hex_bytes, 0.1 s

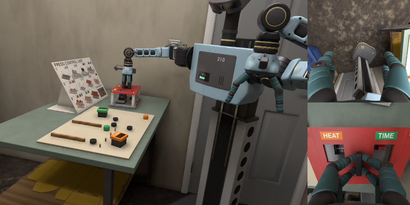R -150 325 1437, 0 100 1, 6 -1 100, 8, tips 19 -11 131, 19 13 131, -19 12 132, -19 -12 131. L 297 146 598, 0 100 0, -90 0 43, 112, tips 19 66 131, 19 -66 131, -19 -66 131, -19 66 131. Base. Camera 1237, 3 28 96, 100 -9 0

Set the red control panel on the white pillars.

800800804800800800FFF800800800800800800800800800800800800800800800800800800000800800800800800800800800800800800800800800800
